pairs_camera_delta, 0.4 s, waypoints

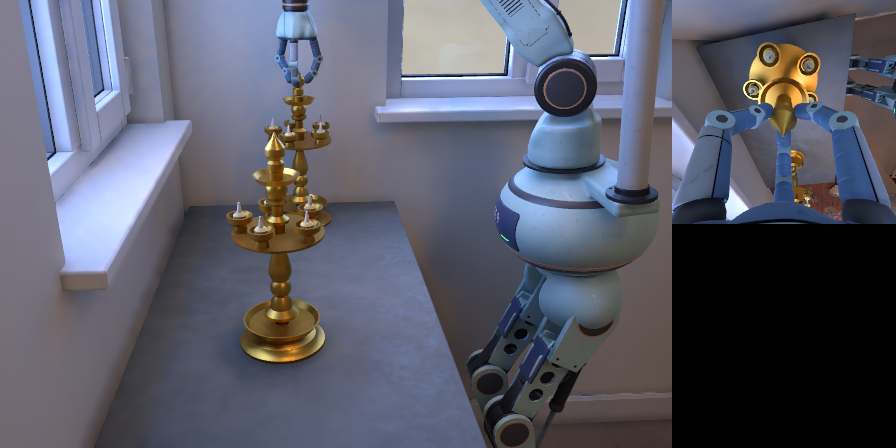R -87 -335 1549, 1 92 40, 80 23 -55, 28, tips 0 -22 146, 18 11 146, -19 11 146. Base. Camera 648, -1 -92 -39

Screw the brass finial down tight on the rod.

position x=+0 y=+0 z=+0 rotation rx=+0.2 ry=+26.8 rz=+11.4 grip=-16 thumb thumb_x=+0 thumb_y=+8 thumb_z=-3 index index_x=-9 index_y=-5 index_z=-4 middle middle_x=+10 middle_y=-6 middle_z=-4
